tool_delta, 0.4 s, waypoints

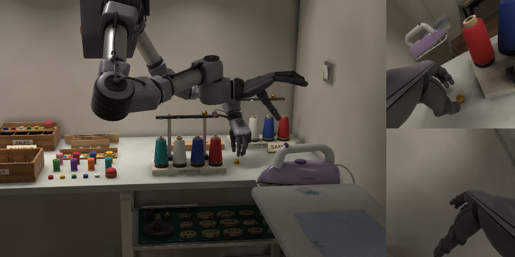R 274 285 1359, 82 57 -10, 57 -81 11, 96, tips 15 -12 123, 26 105 124, 5 106 125, -16 106 122, -40 102 103. L 192 647 2006, 0 100 -1, -36 1 93, 44, tips 15 -17 124, 23 -76 125, 5 -76 125, -11 -40 66, -27 -38 59. Base. Camera 704, 0 26 96, 100 -1 0

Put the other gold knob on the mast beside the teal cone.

R500500500500500500500t500500500i500500500r500500500 L500501516499500500499t500498500i500501500m500501500r500500499l500500500 B500500500
